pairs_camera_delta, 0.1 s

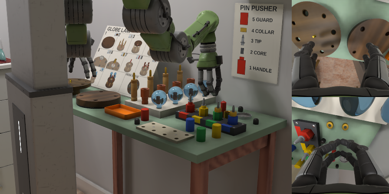R 240 -19 1530, 9 98 17, 60 -19 78, 0, tips 18 -5 147, 18 7 147, -18 6 147, -18 -6 146. L -283 -103 1741, 0 97 25, 77 16 -62, 126, tips 18 74 147, 18 -74 147, -18 -74 147, -18 74 147. Base. Camera 448, 0 -97 -25

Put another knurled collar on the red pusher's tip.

R: position x=-5 y=+18 z=+29 rotation rx=+1.1 ry=-5.3 rz=-1.2 thumb thumb_x=+0 thumb_y=+5 thumb_z=-2 index index_x=+0 index_y=-6 index_z=-3 middle middle_x=+0 middle_y=-5 middle_z=-2 ring ring_x=+0 ring_y=+5 ring_z=-2 | L: position x=+0 y=+0 z=+0
